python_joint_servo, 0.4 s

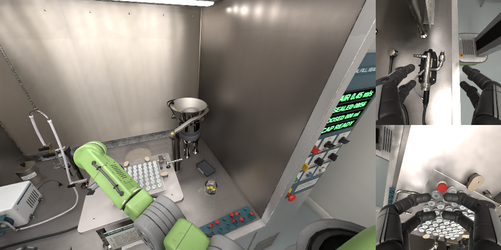R joints -34 45 32 32 43 -142 56, 602 86 257, 10 -19 -98, 88 47 0, 21, tips 18 -20 131, 18 17 130, -18 13 129, -18 -12 129. L joints 41 12 70 10 81 -144 20, 466 413 154, -1 -50 -86, -100 1 0, 94, tips 19 55 146, 18 -55 147, -18 -55 146, -18 55 146. Torso joints 750. Base. Head -21 31. Camera 119 -28 840, 80 -31 -52, -36 -93 0
right.servo_j([-0.586, 0.790, 0.560, 0.565, 0.744, -2.482, 0.986])
right.gripper.move(0.021)
right.move_thumb(0.018, -0.020, 0.131)
right.move_index(0.018, 0.017, 0.130)
right.move_middle(-0.018, 0.013, 0.129)
right.move_ring(-0.018, -0.012, 0.129)
left.servo_j([0.723, 0.203, 1.218, 0.179, 1.409, -2.518, 0.352])
left.gripper.move(0.094)
left.move_thumb(0.019, 0.055, 0.146)
left.move_index(0.018, -0.055, 0.147)
left.move_middle(-0.018, -0.055, 0.146)
left.move_ring(-0.018, 0.055, 0.146)
torso.move(0.750)
base.move(0.000, 0.000, 0.000)
head.move(-0.367, 0.540)

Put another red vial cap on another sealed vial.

right.servo_j([-0.502, 0.338, 1.107, 0.603, 0.971, -2.769, 1.110])
right.gripper.move(0.024)
right.move_thumb(0.018, -0.020, 0.130)
right.move_index(0.018, 0.020, 0.130)
right.move_middle(-0.018, 0.019, 0.131)
right.move_ring(-0.018, -0.019, 0.131)
left.servo_j([0.723, 0.204, 1.216, 0.179, 1.408, -2.518, 0.351])
left.move_middle(-0.018, -0.056, 0.147)
head.move(-0.365, 0.541)
